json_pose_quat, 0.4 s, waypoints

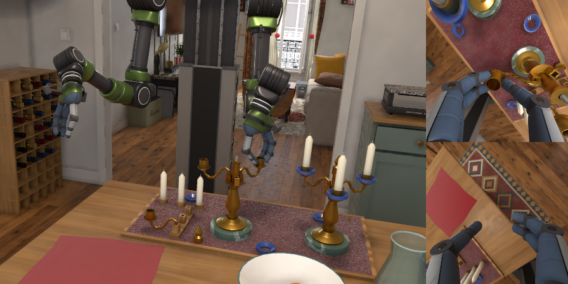R 539 -319 255, 34 -7 -94, -64 -75 -17, 51, tips 0 -35 145, 12 33 146, -12 33 146. L 494 273 222, -11 12 -99, 72 -68 -16, 16, tips 0 15 144, 12 -19 146, -12 -19 146. Base. Camera 1687 325 632, -94 -15 -30, -18 98 6
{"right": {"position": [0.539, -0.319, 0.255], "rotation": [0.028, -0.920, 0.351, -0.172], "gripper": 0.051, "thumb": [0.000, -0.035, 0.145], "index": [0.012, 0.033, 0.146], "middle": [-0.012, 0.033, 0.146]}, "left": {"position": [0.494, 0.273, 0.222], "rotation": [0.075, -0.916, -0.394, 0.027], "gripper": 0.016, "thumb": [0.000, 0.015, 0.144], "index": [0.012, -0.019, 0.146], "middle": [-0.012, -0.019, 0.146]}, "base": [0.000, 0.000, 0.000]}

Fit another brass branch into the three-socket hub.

{"left": {"position": [0.494, 0.274, 0.222], "rotation": [0.078, -0.915, -0.394, 0.028], "gripper": 0.018, "thumb": [0.000, 0.016, 0.144], "index": [0.012, -0.021, 0.146], "middle": [-0.012, -0.020, 0.146]}}
